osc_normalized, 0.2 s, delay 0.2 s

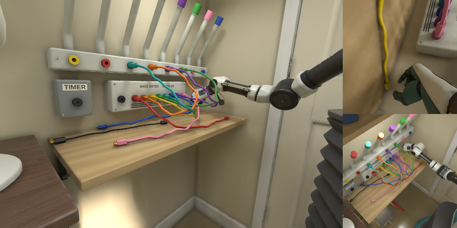R 638 -619 832, 39 -71 -59, 84 54 -9, 12, tips 15 28 125, 15 66 125, 7 43 74, -10 41 66, -22 39 59. Base. Camera 346 381 979, 41 -89 -20, -91 -42 3

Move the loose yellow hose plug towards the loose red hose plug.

[-0.010, 0.005, 0.003, 0.000, 0.000, 0.000, 0.77, 0.000, 0.000, 0.000, 0.000, 0.000, 0.000, 0.000, 0.000, 0.000, 0.000, 0.000, 0.000, 0.000, 0.000, 0.000, 0.000, 0.000, 0.000]
